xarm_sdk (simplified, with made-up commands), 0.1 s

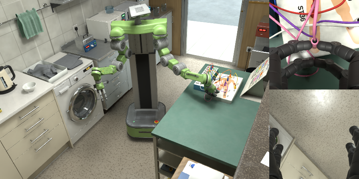R 396 -342 818, -2 3 -100, 87 48 0, 126, tips 18 -74 147, 18 74 147, -18 74 147, -18 -74 147. L 433 634 852, -40 34 -85, 65 76 0, 6, tips 18 11 131, 18 -11 131, -18 -7 130, -18 6 130. Base. Camera 2125 267 2111, -81 -14 -57, -11 99 -9
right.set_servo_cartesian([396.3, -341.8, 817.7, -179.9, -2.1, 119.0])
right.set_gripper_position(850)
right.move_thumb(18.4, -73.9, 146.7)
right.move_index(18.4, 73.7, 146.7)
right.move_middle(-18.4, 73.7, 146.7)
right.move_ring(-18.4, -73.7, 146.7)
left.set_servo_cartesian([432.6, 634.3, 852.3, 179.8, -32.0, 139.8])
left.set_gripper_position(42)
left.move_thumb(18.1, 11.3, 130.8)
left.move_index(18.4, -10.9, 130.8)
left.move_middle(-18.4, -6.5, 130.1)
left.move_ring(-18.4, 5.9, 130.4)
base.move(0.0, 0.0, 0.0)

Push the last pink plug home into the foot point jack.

right.set_servo_cartesian([396.3, -341.6, 817.8, -179.9, -2.1, 119.0])
right.move_thumb(18.4, -73.8, 146.7)
right.move_index(18.4, 73.6, 146.7)
right.move_middle(-18.4, 73.6, 146.7)
right.move_ring(-18.4, -73.6, 146.7)
left.set_servo_cartesian([432.5, 634.7, 851.7, 179.8, -31.9, 139.8])
left.set_gripper_position(0)
left.move_thumb(18.1, 6.3, 127.8)
left.move_index(18.4, -3.9, 126.8)
left.move_middle(-18.4, -0.5, 127.1)
left.move_ring(-18.4, -0.1, 126.4)
